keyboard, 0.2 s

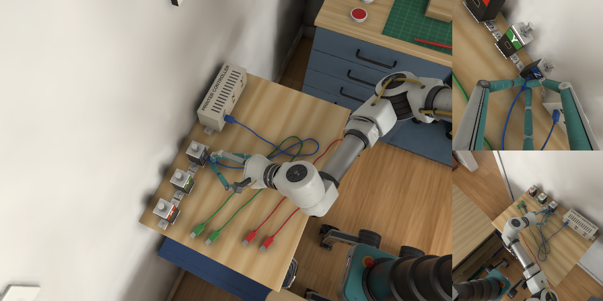R -96 892 341, -72 56 41, 21 -39 90, 7, tips 0 -13 198, 2 2 195, -11 9 199. Camera 931, -6 92 38, 100 7 0

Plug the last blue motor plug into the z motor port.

> a3 w2 x7 thumb 0 2 0 index -2 -1 -1 middle 2 -2 -1
